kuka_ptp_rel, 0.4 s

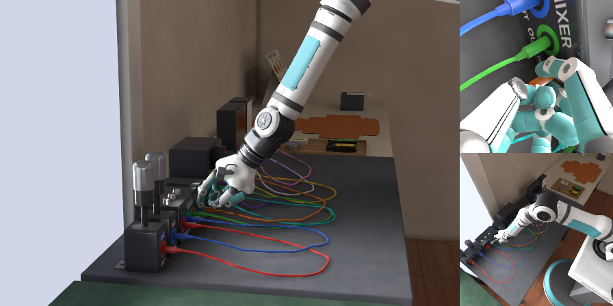R joints -18 68 83 57 -12 30, 754 185 38, 60 1 -80, 27 -95 18, 18, tips 0 17 126, 15 -8 147, 7 14 146, 15 -10 103, 22 8 79. Torso joints 813. Base. Camera 407 1730 519, 18 -96 -21, -98 -19 0

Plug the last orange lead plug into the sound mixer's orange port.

GRIP(36.0)
SET_index({index_x 2.4, index_y 9.2, index_z -1.2})
SET_middle({middle_x 6.9, middle_y -5.8, middle_z -0.9})
